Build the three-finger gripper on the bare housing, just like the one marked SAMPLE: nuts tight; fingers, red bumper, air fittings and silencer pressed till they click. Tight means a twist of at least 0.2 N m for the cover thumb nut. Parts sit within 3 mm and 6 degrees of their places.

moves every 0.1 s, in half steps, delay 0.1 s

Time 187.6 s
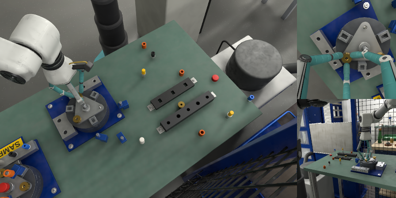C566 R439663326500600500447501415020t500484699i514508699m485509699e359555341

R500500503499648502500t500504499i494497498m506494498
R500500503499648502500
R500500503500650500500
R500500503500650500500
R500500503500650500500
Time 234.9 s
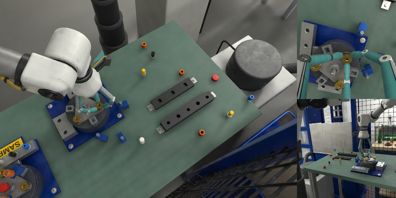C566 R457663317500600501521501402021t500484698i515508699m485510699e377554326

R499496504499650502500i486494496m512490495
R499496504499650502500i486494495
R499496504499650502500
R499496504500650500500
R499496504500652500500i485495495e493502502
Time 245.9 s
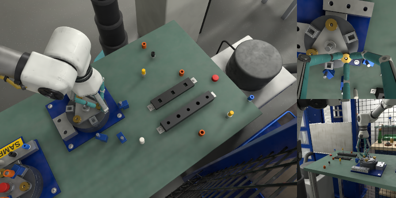C566 R457663317500600500599500514020t500484698i513508698m485509699e377554326

Rt500498500i502501500m498500500
R497498503t500497500i502502500m498501500
R500498503t500498500
hold
hold
Ri502501501m499500500
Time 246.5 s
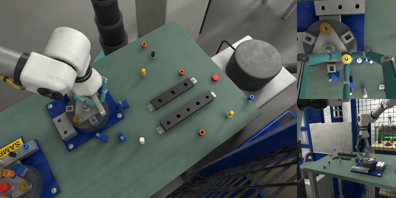C566 R457663318500600500600500502026t500480698i516509698m482510699e377554326

R500496503t500498501i503501501m498501500
R500492503500490500500i503501501
R500486503500474500500t500498501i502501501
R500486503500446500500
R500488503500412500500
R499494504500384500500
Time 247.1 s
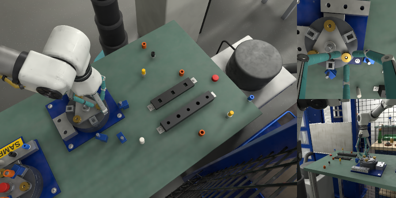C566 R457662317500600500598500519032t500478699i519511700m480511699e376554327

R499496504500368500500
R499498504500362500500
R500498503500360500500
R500498503500360500500
R500498503500358500500
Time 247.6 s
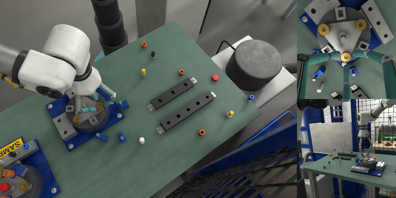C566 R457661317500600500546500589032t500478699i519511700m480511699e376553327

R499498504500358500500e493500502
R499496504498358499500
R500496503500360497500
R500498503500360500500
R500498503500360500500
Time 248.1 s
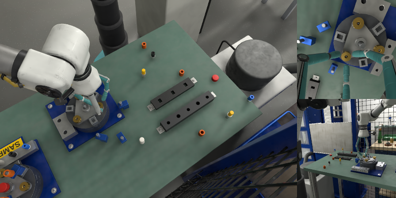C566 R457661317500600500453500588032t500478699i519511700m480511699e376553327

R500498503500358500500
R500496503500358500500
R499496504500360500500
R499498504500360500500
R500498503500360500500
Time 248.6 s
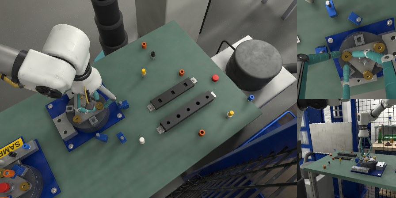C566 R457661318500600500401500512032t500478699i519511700m480511699e376553327

R500498503501358498500e496502502
R500498503501358498500
R500498503500358500500
R499498504500360500500
R500496503500360500500
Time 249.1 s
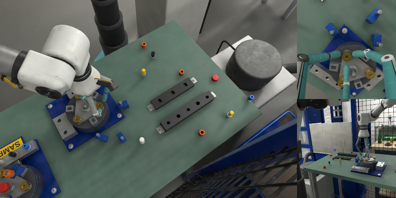C566 R457662317500600500434500425032t500478699i519511700m480511699e376553327

R500496503500360500500
R499500502500374500500
R497508503500398500500
R500510503500432500500
R500508503500462500500
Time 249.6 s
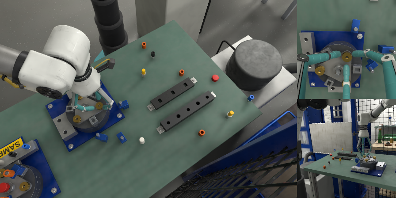C566 R457662317500600500514500401032t500478699i519511700m480511699e377553326

hold
hold
R499498504t500505500i495497500m504498500
hold
Rt500505500m504498500
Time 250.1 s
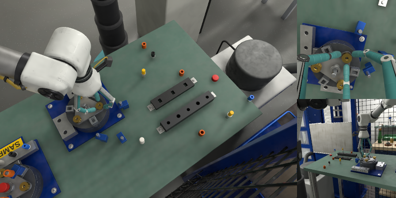C566 R457663317500600500525500403027t500481699i517510700m482510699e377553326

Rt500502499i496498498m503498499
Rt500505498i491495496m508496497
Rt500506498i490494496m509495497
Rt500506498i490494497m509495497
hold
Rt500505499i492495498m507496498
Rt500504499
Ri491495497
hold
R500500503500508500500
R499500504500544500500
R499498504500588500500
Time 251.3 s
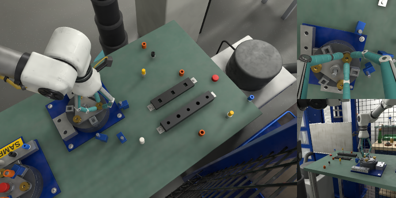C566 R457663317500600500524500403020t500485698i515509699m485509699e377553326

R499498504500622500500
R499498504500638500500e494504500
R499498504500644500500m506494498
R499498504500646500500
R499500504500646500500i489497497
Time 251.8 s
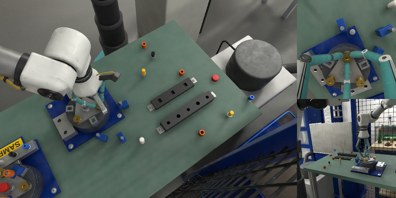C566 R457663317500600500452500412020t500485698i515507699m486510699e377554326

R499500504499646502500
R499500504499646502500i489498497
R499500504499646502500
R499500504500646500500
R499500504500646500500
